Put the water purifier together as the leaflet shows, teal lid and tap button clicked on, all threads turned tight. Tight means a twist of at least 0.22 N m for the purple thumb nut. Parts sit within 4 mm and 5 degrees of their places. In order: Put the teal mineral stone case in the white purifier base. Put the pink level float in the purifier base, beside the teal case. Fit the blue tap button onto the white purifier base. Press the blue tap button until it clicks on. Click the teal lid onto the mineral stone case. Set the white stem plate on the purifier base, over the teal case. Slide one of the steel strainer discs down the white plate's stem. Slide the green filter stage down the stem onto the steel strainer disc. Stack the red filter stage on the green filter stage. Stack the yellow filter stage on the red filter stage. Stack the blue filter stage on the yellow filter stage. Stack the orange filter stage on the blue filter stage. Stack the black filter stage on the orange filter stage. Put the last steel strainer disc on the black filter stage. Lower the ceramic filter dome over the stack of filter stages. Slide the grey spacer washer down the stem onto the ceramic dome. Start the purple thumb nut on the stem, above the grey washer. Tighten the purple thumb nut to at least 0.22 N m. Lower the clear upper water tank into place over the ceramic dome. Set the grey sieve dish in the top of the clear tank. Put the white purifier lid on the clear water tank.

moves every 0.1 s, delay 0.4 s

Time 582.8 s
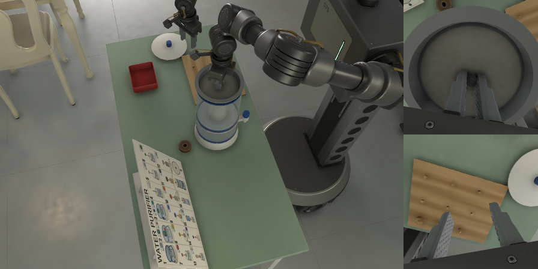C561 R486787518500600499431500572050e515693567 L515761445500600499535501594012e551672398

hold
hold
R495506508501500500494 L500501500500500500513
R490514516501499500500 L500499499
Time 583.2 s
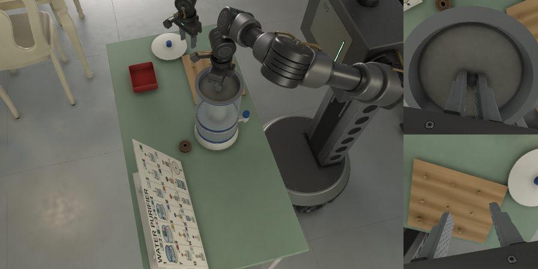C561 R486787518500600499431500572050e515693567 L515763445500600499535501594012e550674398

R484522526500498500500 L500488497500500501500
R480526532 L501476493501500502525
R479529536500498500500 L506471479501499504500e518479474
R479529536500498501500 L511474462502498506500e524480456
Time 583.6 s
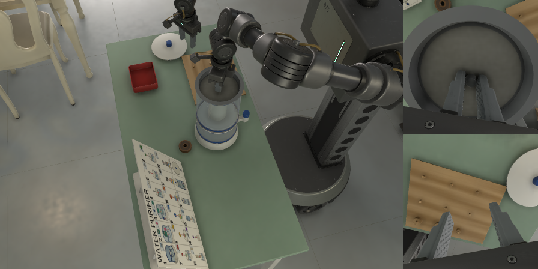C561 R485788520500600500431500572045e515694567 L515764445500600500535500594023e550674398

R478530536500498501500e501526511 L514484448502498507500e527487443
R478529535501498501500e500527508 L514496443503498507500e527497440
R479531535501498500500e499530506 L514506444502498506500
R479532535500498500500 L514511445502498506500
